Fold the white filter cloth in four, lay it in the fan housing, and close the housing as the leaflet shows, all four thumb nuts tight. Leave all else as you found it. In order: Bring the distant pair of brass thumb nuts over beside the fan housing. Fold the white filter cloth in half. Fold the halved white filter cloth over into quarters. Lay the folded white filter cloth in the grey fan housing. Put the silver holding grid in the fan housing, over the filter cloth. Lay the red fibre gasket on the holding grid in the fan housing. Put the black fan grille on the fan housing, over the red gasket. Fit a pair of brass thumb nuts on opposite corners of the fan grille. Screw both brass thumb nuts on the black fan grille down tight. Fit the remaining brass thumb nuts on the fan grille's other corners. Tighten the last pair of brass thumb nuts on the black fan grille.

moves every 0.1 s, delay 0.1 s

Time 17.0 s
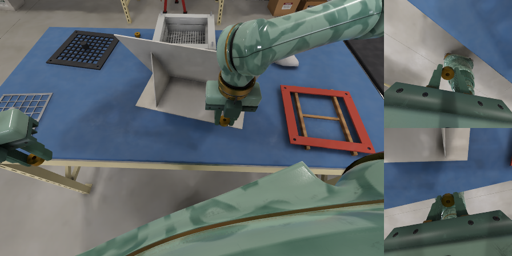C560 R524603311500600500600500495027e594537324 L420592282500600500593500536027e371546229 E479560

hold
hold
E509494
E531480
E559461
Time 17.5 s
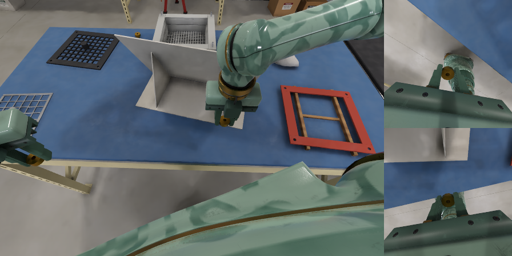C559 R525603311500600500600500493027e596537323 L421592283500600500594500535027e371546231 E480559

E577450
E574452
E550468
hold
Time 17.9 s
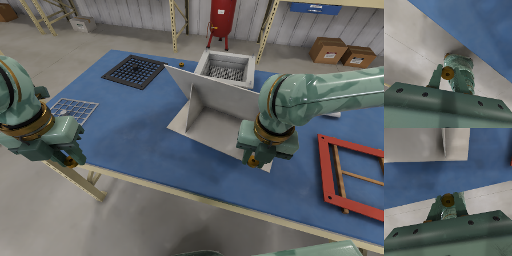C548 R547606299500600500594500465027e618540291 L438596303500600500600500506027e376549267 E497548

hold
hold
hold
hold
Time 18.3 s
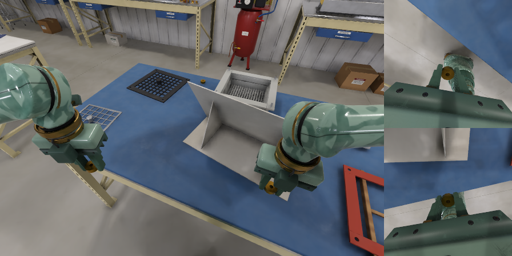C546 R550607297500600500591500460027e621541284 L443597306500600500600500501027e378550274 E500546

hold
R500485499
R500472499
R500478499
hold
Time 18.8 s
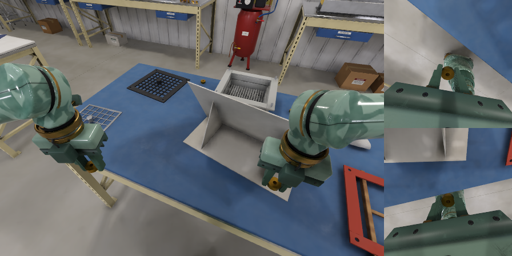C546 R550599297500600501591500460027e621536283 L443597306500600500600500501027e378550274 E500546

R500499500
hold
hold
B500502499
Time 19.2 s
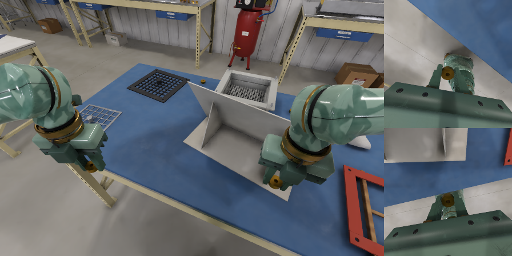C546 R550599297500600500591500460027e621536283 L443597306500600500600500501027e378550274 E500546

B501506498
L500500500 B501511497
B502515497
B502520495
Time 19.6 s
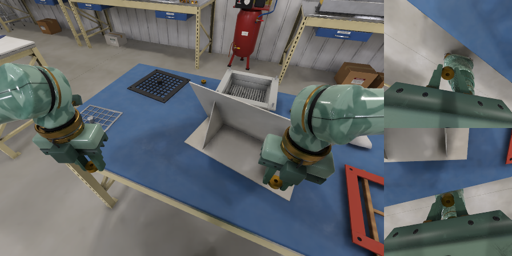C546 R550599297500600500591500460027e621536283 L443597306500600500600500501027e378550274 E500546

B502524494
B503528492
B504532492
B504536491
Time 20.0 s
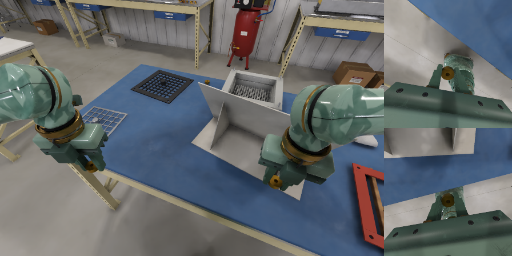C546 R550599297500600501591500460027e621536283 L443597306500600500600500501027e378550274 E500546

B504540490
B505544488
B505547487
B506550487
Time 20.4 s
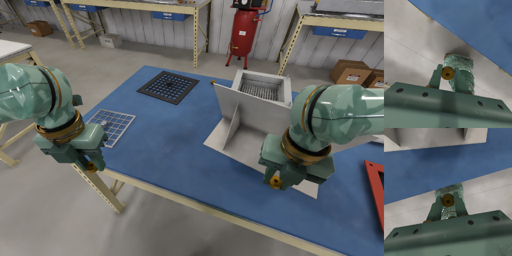C546 R550599297500600500591500460027e621536283 L443597306500600500600500501027e378550274 E500546

B506553487
B507556486
B507558485
B507560484
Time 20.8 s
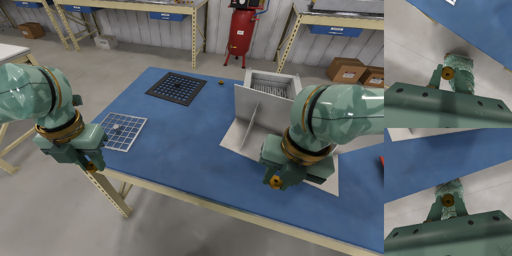C546 R550599297500600500591500460027e621536283 L443597306500600500600500501027e378550274 E500546

B507562483
B507564483
B508566483
B508567483
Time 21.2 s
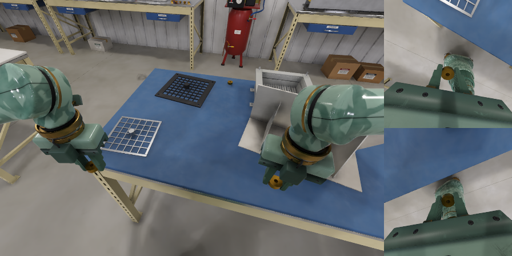C546 R550599297500600501591500460027e621536283 L443597306500600500600500501027e378550274 E500546

B508568482
B508568482
B508568482
B508567483
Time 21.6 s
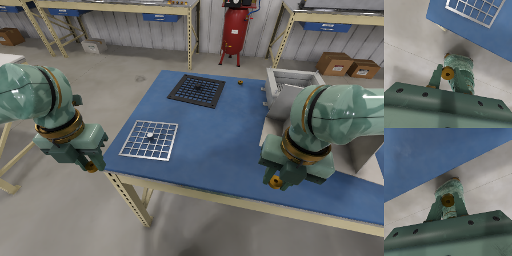C546 R550599297500600500591500460027e621536283 L443597306500600500600500501027e379550274 E500546

B508567483
B508567483
B507566482
B507565483
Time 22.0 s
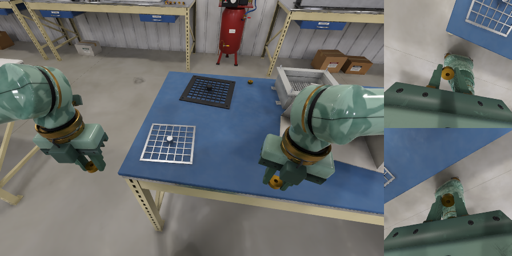C546 R550599297500600500591500460027e621536283 L443597306500600500600500501027e379550274 E500546

B507564483
B508562484
B507559485
B507556486
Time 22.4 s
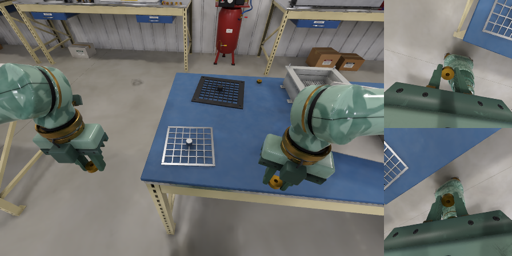C546 R550599297500600500591500460027e621536283 L443597306500600500600500501027e379550274 E500546

B506554486
B506551486
B505548487
B505545489
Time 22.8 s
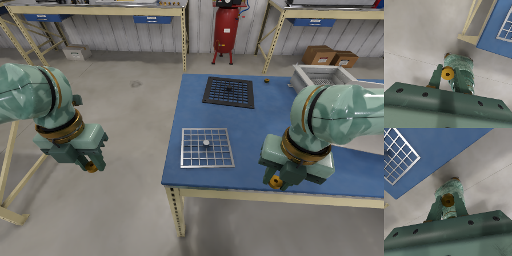C546 R551599297500600500591500460027e621536283 L443597306500600500600500501027e379550274 E500546

B505541490
B504537490
B503534491
B503530492
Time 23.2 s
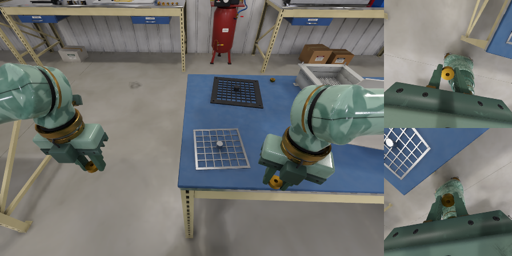C546 R550599297500600500591500460027e621536283 L443597306500600500600500501027e378550274 E500546

B503526493
B503521494
B502517496
B501512497
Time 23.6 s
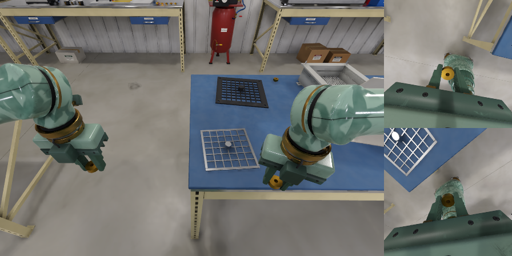C546 R550599297500600500591500460027e621536283 L443597306500600500600500501027e379550274 E500546

B500508498
hold
B500503497
B501506491
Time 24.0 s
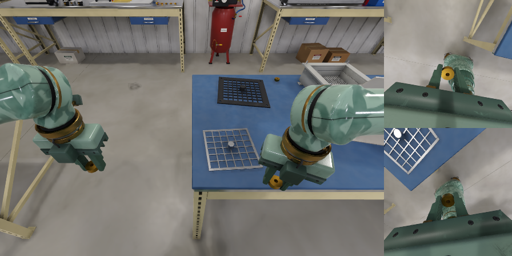C546 R550599297500600500591500460027e621536283 L443597306500600500600500501027e378550274 E500546

B501511484
B500516477
B500521470
B501526463
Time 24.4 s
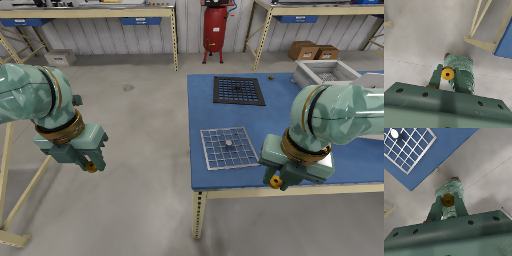C546 R550599297500600500591500460027e621536283 L443597306500600500600500501027e378550274 E500546

B501530457
B501535450
B502539444
B503543439
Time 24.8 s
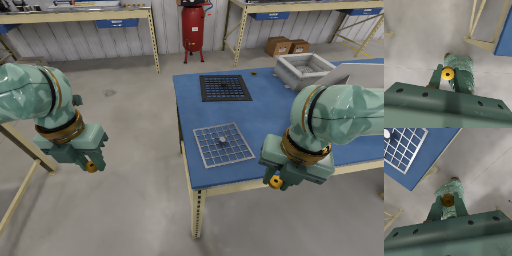C546 R550599297500600500591500460027e621536283 L443597306500600500600500501027e378550274 E500546

B503546435
B503548430
B503551426
B504554422
